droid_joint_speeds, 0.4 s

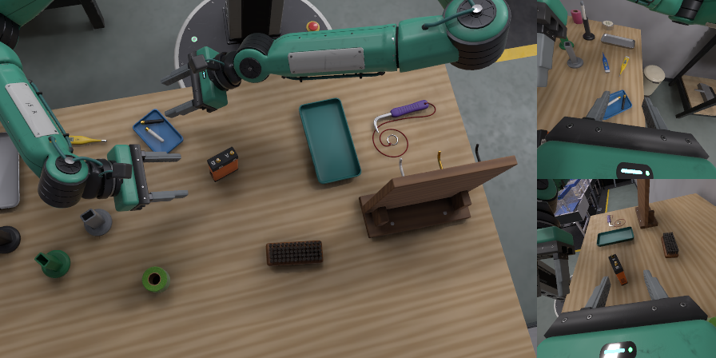R joints 58 58 -52 93 -53 77 -68, 587 -254 155, -8 84 -54, 100 8 -1, 62. L joints 100 5 -108 109 -122 20 42, 417 -253 136, 2 -82 -57, -100 -2 0, 60. Torso joints 560. Camera 863 -167 1128, -25 8 -97, 14 99 5

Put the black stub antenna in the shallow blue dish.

done
